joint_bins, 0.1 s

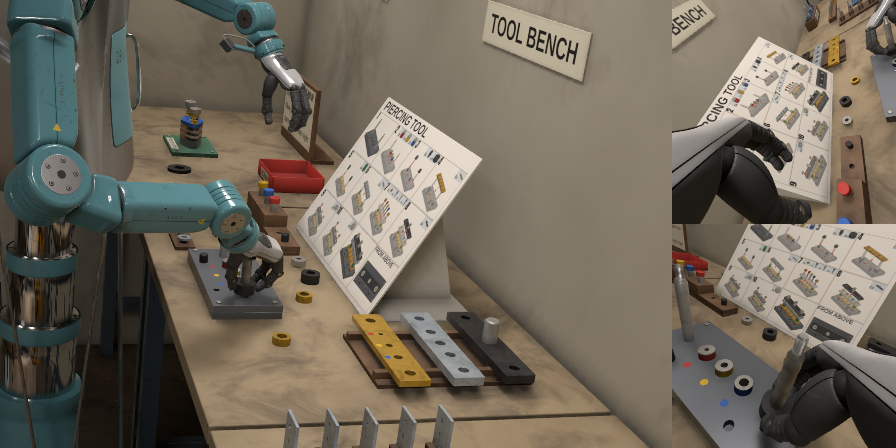R joints 8 41 -34 103 59 -44 4, 366 -152 872, -20 38 -90, 89 46 0, 29, tips 16 25 125, 24 69 125, 7 69 125. L joints 63 80 -74 118 78 -43 2, 417 309 1051, 0 -1 -100, -80 60 -1, 48, tips 15 -15 124, 24 -79 125, 7 -79 126. Torso joints 430. Base. Camera 325 -1789 1520, 10 95 -31, 99 -7 12

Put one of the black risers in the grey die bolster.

128 127 128 127 128 129 127 38 128 128 128 128 128 128 128 128 128 128 128 128 128 128 128 128 130 128 128 128 128 128 128 128 128 128 128 128 128 128
